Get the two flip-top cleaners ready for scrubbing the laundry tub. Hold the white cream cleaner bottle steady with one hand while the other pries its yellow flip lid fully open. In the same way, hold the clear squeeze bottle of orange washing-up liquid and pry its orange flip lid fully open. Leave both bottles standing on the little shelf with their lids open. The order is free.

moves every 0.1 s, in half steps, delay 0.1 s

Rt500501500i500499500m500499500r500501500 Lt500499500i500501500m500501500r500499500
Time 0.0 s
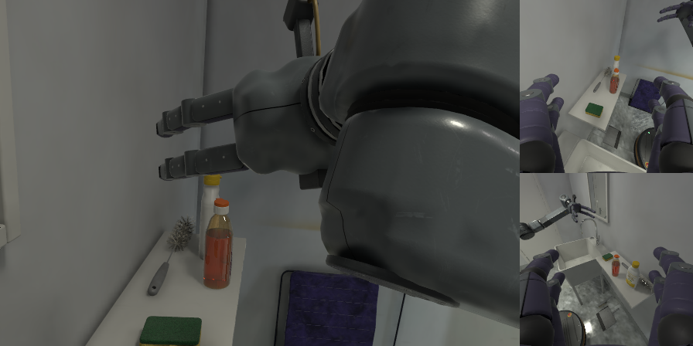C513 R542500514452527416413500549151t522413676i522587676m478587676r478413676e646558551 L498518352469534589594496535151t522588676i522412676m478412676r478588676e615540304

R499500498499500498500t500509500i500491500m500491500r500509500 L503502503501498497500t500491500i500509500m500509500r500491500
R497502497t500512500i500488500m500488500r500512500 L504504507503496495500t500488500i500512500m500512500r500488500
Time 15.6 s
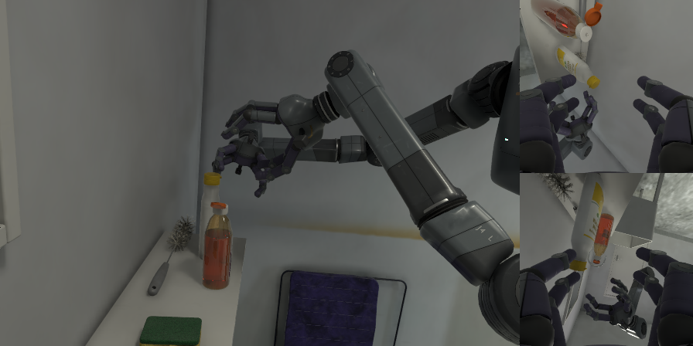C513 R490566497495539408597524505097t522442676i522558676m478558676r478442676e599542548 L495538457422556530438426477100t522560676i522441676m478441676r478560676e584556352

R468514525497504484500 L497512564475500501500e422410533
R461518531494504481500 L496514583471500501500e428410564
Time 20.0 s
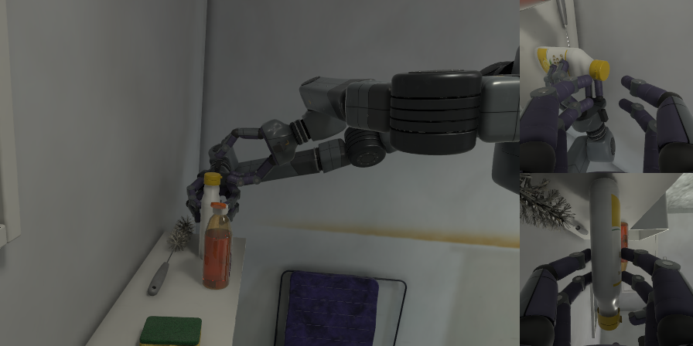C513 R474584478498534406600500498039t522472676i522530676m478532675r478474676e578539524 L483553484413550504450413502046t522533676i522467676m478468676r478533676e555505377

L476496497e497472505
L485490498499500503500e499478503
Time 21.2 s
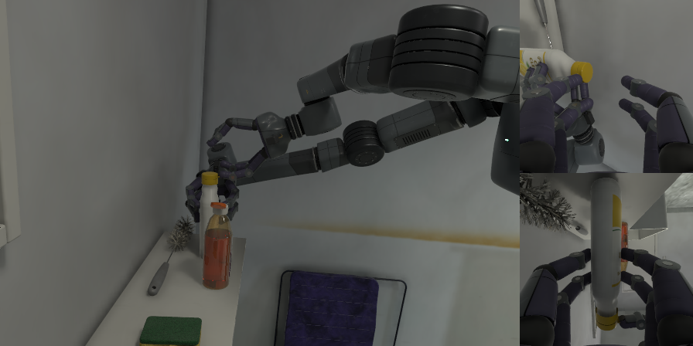C513 R473583479499534406600498498039t522472676i522530676m478531675r478473676e577539524 L478546484409542505458409501063t522533676i522450678m478468676r478533676e555488379

Li500508498
L498502501i500493502
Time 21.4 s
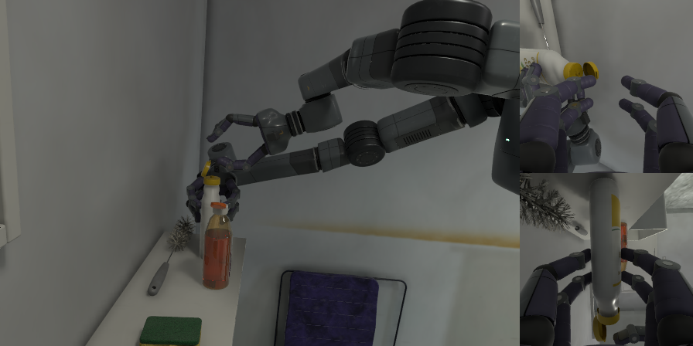C513 R474584479499535406600499499039t522472676i522530676m478532675r478473675e577539524 L478544483409541504459409501037t522533676i522477673m478468676r478533676e555487380

Li500488503
Li500489503
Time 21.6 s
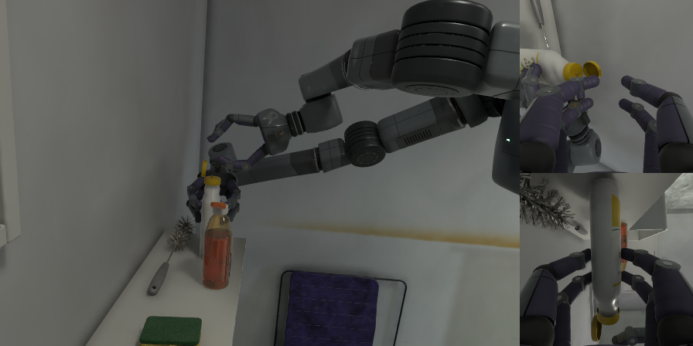C513 R474584479499534406600500499039t522472676i522530676m478532675r478473675e577539524 L478544483409541504459409502036t522533676i522478673m478468676r478533676e555487380

hold
L498502501
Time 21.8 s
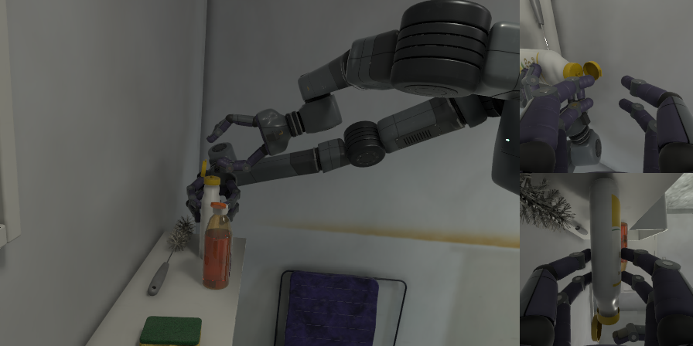C513 R474584479499534406600500499039t522472676i522530676m478532675r478473675e577539524 L477544483409541504459409502044t522533676i522470675m478468676r478533676e555487380

L498502501i500499500
hold
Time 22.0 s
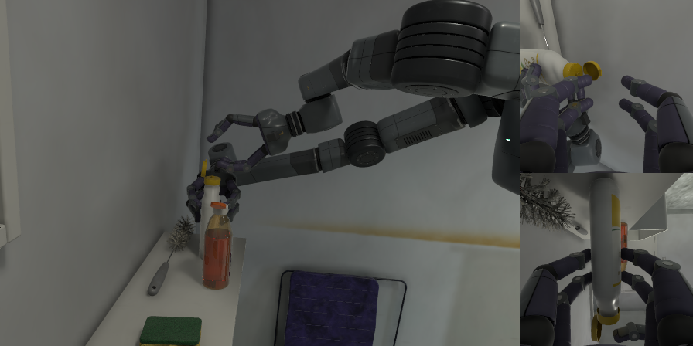C513 R474584479499534406600500499039t522472676i522530676m478532675r478473675e577539524 L477544483409541504459409502046t522533676i522467676m478468676r478533676e555487380

hold
L489502499501500496500
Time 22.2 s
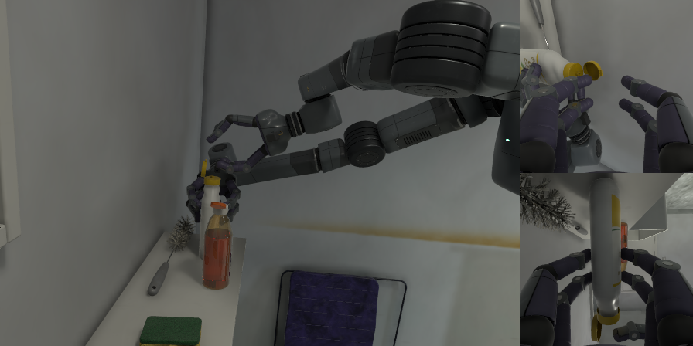C513 R474584479499534406600500499039t522472676i522530676m478532675r478473675e577539524 L477544483409541504459409502047t522533676i522467676m478468676r478533676e555487380

L479504498500500492500
L466506498500500485500
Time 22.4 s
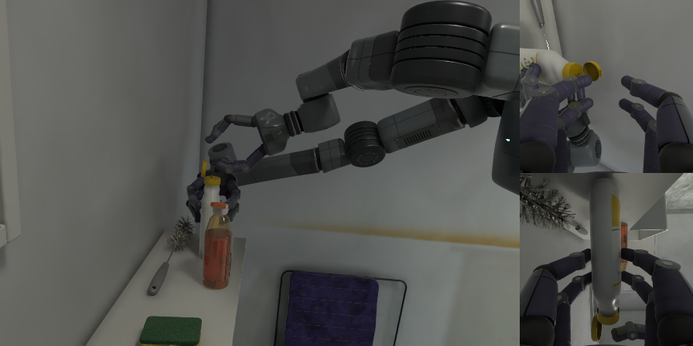C513 R474584479499534406600500499039t522472676i522530676m478532675r478473675e577539524 L476545483410543504457410501047t522533676i522467676m478468676r478533676e555488380

L456508499500500479500
L451506496500500479500
